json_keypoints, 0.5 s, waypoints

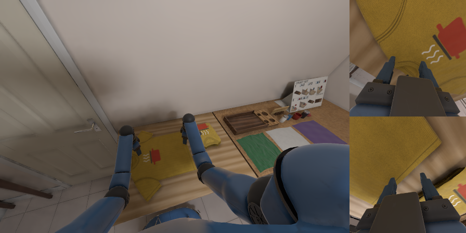R 565 -232 56, 0 0 -100, 81 -59 0, 61. L 565 142 56, -1 0 -100, -81 -59 1, 62. Base. Camera 108 -21 819, 67 -18 -72, -26 -97 0
{"right": {"points": [565.5, -231.9, 176.4, 532.3, -208.3, 56.4, 598.0, -256.4, 56.4]}, "left": {"points": [565.5, 142.2, 176.0, 531.6, 117.7, 56.3, 597.8, 165.9, 55.7]}, "base": [0.0, 0.0, 0.000]}

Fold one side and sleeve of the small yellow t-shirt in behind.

{"right": {"points": [590.4, -224.2, 164.1, 555.9, -215.5, 44.0, 625.4, -232.6, 44.1]}, "left": {"points": [591.4, 157.5, 164.0, 556.1, 149.4, 44.0, 626.2, 166.0, 43.9]}, "base": [-0.1, 0.0, 0.000]}
